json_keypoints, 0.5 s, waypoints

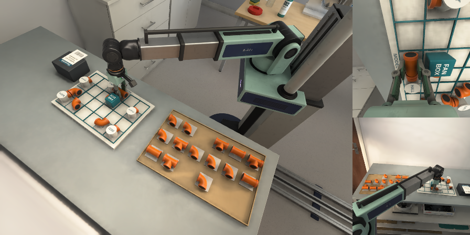R 699 330 43, 0 0 -100, 34 94 1, 26. Base. Camera 361 837 711, 6 -56 -83, -96 -25 10
{"arm": {"points": [698.5, 329.1, 162.7, 691.2, 307.9, 42.6, 706.7, 351.4, 42.9]}, "base": [0.0, 0.0, 0.000]}

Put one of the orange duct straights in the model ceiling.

{"arm": {"points": [698.4, 329.0, 161.0, 688.6, 300.7, 40.8, 709.3, 358.6, 41.2]}, "base": [-0.2, 0.1, 0.000]}
